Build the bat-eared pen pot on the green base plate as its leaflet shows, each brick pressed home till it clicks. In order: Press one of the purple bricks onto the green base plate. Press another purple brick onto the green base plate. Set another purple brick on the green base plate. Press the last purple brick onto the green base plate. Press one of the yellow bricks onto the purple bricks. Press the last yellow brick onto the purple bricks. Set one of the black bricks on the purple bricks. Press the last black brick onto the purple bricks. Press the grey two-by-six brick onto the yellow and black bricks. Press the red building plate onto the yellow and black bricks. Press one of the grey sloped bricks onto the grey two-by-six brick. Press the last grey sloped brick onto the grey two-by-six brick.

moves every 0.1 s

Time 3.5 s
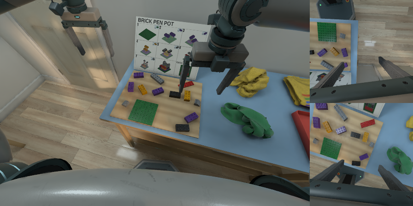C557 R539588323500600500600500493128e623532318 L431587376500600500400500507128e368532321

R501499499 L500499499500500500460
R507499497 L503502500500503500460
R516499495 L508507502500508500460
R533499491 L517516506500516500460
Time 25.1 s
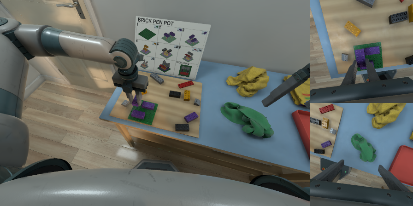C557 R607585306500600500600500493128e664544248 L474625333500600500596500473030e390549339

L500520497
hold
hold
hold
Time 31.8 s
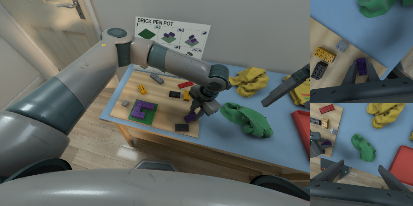C557 R607586306500600500600500493128e663544248 L547638322500600500547500412030e466559346

L499485499500500500490
L494473500500498499500
L486462500500495499500
L471460502500489500500
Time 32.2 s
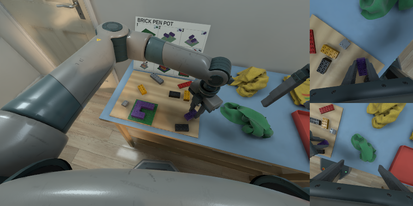C557 R607586306500600500600500493128e663544248 L544630322501600500549500413030e464555346

L453466504500481500500
L438476505499475501500
L428485506499471501500e432490508
L424491506499470501500e429492504
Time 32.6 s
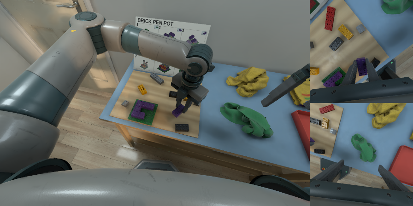C557 R607586306500600500600500493128e663544248 L525622324501600500571500430030e447549349

L423495505500469501500e424494501
Re500501500 L424497505500470501500e425496496
L427498505500471501500
L436504504499475501500
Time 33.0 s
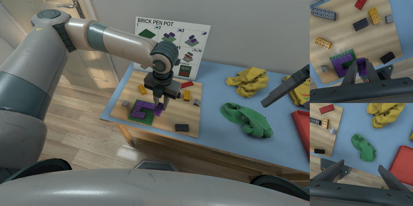C557 R607586306500600500600500493128e664543248 L502621326501600501590499457030e422547349

L449513503499480501500
L465521502499486501500
L480524501500492501500
L491520500
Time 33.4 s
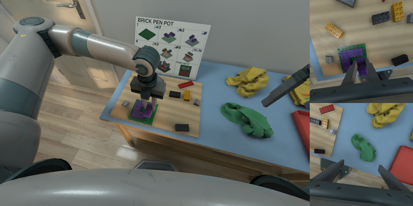C557 R607586306500600500600500493128e664544248 L491627327500600499596500471030e409551346

hold
L498505499
hold
hold
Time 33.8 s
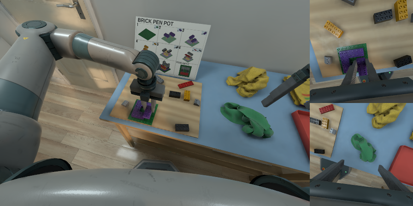C557 R607586306500600500600500493128e664544248 L490629327500600500596500472030e408553346

hold
L500504500
L500508500
L499510500
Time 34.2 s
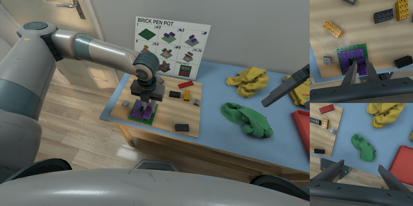C557 R607586306500600500600500493128e664544248 L490631327500600500596500472030e408554346

L499510500
L498510500
L498509501
L498508500
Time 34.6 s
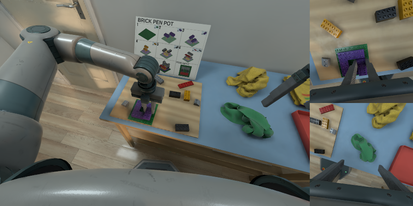C557 R607586306500600500600500493128e664544248 L490634327500600500596500472030e408557345

L499507500
L499510499
L499514499
L499517499
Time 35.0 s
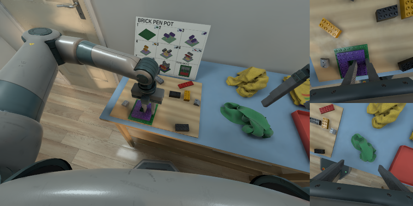C557 R607586306500600500600500493128e664544248 L490637328500600500596500472030e408558346

L499520499
hold
L499517499
L499509499
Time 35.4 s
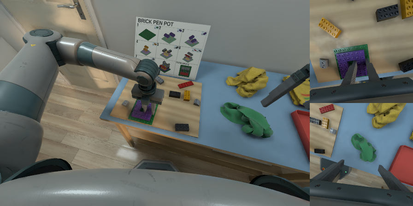C556 R607586306500600500600500493128e664544249 L490637328500600501596500472030e408559346

L499501499
L499499499
hold
hold
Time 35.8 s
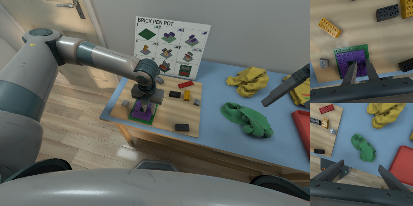C557 R607586306500600500600500493128e664544248 L490637328500600500596500472030e408559345

hold
L499499499500500499500
hold
hold
hold
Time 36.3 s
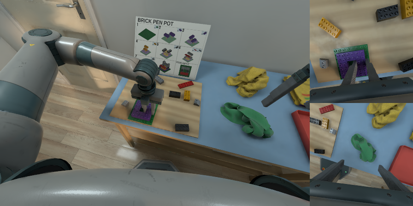C557 R607586306500600500600500493128e664544248 L490637328500600500596500472030e408559345

L499500499500500500513
hold
hold
hold
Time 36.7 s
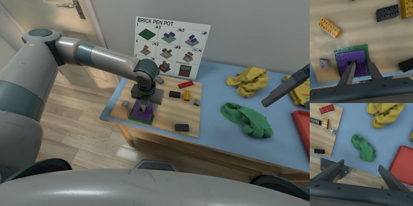C557 R607586306500600500600500493128e664544248 L490637328500600500596500472043e408559345

L500494499
L500484499
L507473503
L519465509500499500500
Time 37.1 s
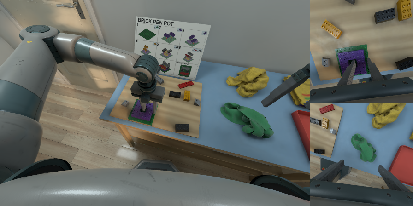C557 R607586306500600500600500493128e664544248 L491633328500600500596500472043e408556345

L536468518500498500500
L553479526500497500500e550485511
L564491532500497500500e561492511
L569498534500496500500
